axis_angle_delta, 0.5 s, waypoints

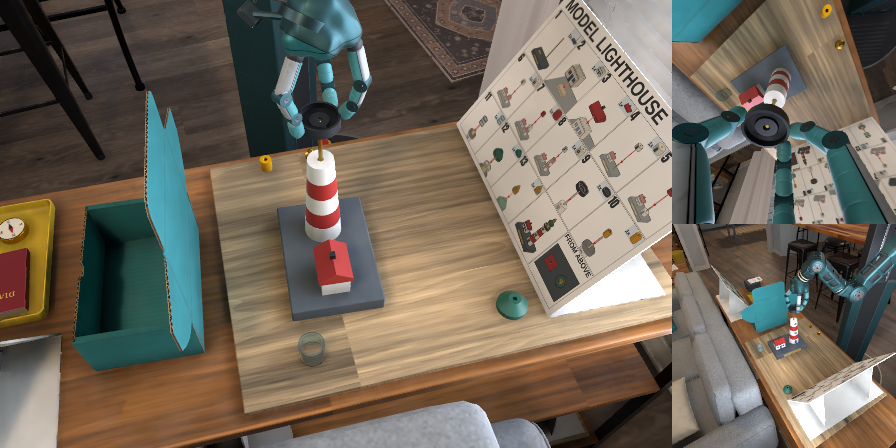R 168 -481 284, 14 -6 -99, 55 83 3, 42, tips 0 -57 154, 13 7 153, -13 8 155. Base. Camera 343 -1026 792, -18 57 -80, 96 29 -1

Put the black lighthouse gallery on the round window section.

position: 0.0 0.0 -4.6; gripper: 2.7; thumb: 0.0 1.0 0.0; index: -0.3 -0.1 -0.1; middle: 0.5 -0.3 -0.2
base: 0.0 0.0 0.0
